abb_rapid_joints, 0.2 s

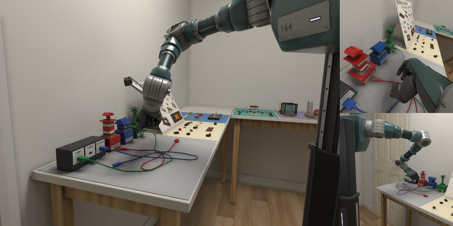R joints 77 59 -121 110 -135 93 15, 417 -378 86, 37 -21 -90, -49 -87 0, 12, tips 17 28 106, 17 66 108, 6 44 74, -10 40 66, -21 39 60. Torso joints 828. Base. Camera 524 428 281, -27 -95 -15, -96 27 1
MoveAbsJ [77.0,59.1,-121.4,109.7,-134.7,93.3,14.7], vmax, fine, tool0;
g_MoveTo 11.5;
Set_thumb [17.5,28.3,106.0];
Set_index [17.3,66.1,107.9];
Set_middle [6.3,43.6,74.4];
Set_ring [-9.7,40.1,66.3];
Set_little [-21.1,38.8,59.5];
Set_torso [828.2];
Set_base [0.0,0.0,0.0];

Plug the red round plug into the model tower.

MoveAbsJ [75.5,58.7,-122.8,106.4,-138.8,88.4,11.3], vmax, fine, tool0;
Set_thumb [17.4,28.1,106.0];
Set_index [17.3,65.9,107.8];
Set_middle [6.2,43.7,74.6];
Set_ring [-9.8,40.1,65.5];
Set_little [-20.8,38.8,59.4];
Set_base [-0.1,0.0,0.0];
